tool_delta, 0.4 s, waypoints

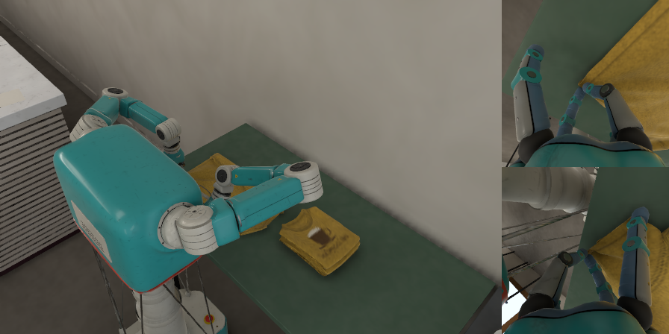R -159 1091 900, -39 85 -35, 88 45 12, 0, tips 0 -5 124, 81 0 120, 0 6 123, -76 0 122. L -295 1099 1185, 1 100 0, 74 -1 67, 0, tips 0 4 122, 75 0 122, 0 -8 126, -75 0 122. Base. Camera 1929, -1 67 74, 100 1 0

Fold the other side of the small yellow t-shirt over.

R499499481498500495501t500527478i504500497m500466470r500500500 L500502495501500500500t500476481i500500500m500539464r500500500 B500500500
